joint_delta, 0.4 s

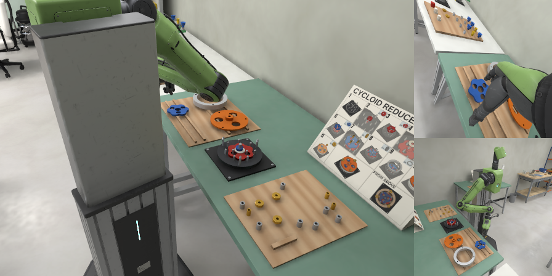R joints -24 42 133 -100 84, 310 -374 949, -2 -2 -100, 43 -90 1, 69, tips 15 -12 123, 15 101 125, 6 43 75, -10 40 66. Torso joints 818. Base. Camera -776 209 1570, 66 -50 -56, -59 -81 2

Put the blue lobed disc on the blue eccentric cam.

R546492368466651498t500502501i500502500m500500499r500500501 B500500500
